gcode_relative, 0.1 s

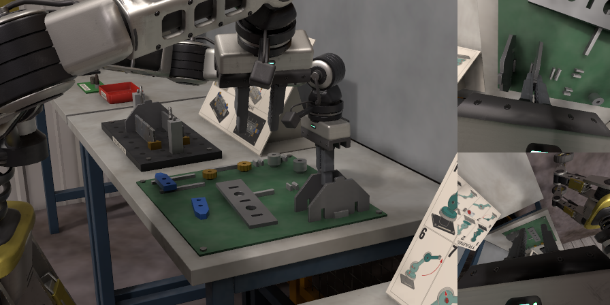R 399 -278 1128, -4 40 -92, -100 -8 1, 30. L 575 143 884, 0 0 -100, -30 95 0, 6. Base. Camera 294 -1198 1395, 7 95 -32, 100 -8 -4

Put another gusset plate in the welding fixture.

T2 G91 G1 X-0.1 Y0.5 Z5.9 A0.0 B0.0 C0.0 S0.0
